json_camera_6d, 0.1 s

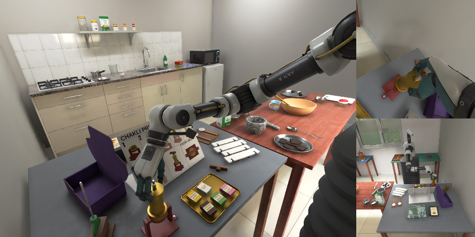R -72 214 525, 5 91 42, -47 39 -79, 48, tips 14 15 124, 25 78 125, 7 78 125, -10 43 56, -22 42 51. Base. Camera 594, -5 -91 -41
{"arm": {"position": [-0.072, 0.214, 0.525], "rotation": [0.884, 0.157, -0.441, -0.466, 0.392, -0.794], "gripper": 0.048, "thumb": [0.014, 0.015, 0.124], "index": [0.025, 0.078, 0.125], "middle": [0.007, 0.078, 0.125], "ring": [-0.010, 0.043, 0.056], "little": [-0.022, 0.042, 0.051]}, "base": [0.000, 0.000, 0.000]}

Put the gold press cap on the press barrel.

{"arm": {"position": [-0.072, 0.216, 0.525], "rotation": [0.639, 0.298, -0.709, -0.768, 0.299, -0.566], "gripper": 0.033, "thumb": [0.015, 0.032, 0.121], "index": [0.023, 0.068, 0.124], "middle": [0.007, 0.068, 0.123], "ring": [-0.010, 0.043, 0.056], "little": [-0.022, 0.042, 0.051]}, "base": [0.000, 0.000, 0.000]}
